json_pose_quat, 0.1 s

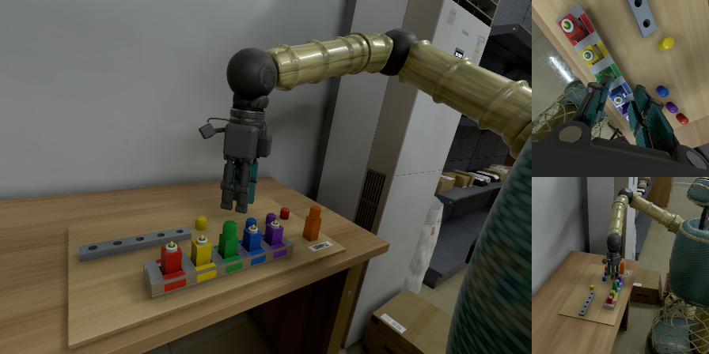R 555 144 148, 0 0 -100, 59 -81 0, 38. Camera 162 448 355, 69 -65 -30, -65 -75 13
{"arm": {"position": [0.555, 0.144, 0.148], "rotation": [0.001, 0.950, 0.311, 0.002], "gripper": 0.038}}

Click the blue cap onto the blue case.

{"arm": {"position": [0.584, 0.102, 0.143], "rotation": [0.001, 0.965, 0.261, 0.002]}}
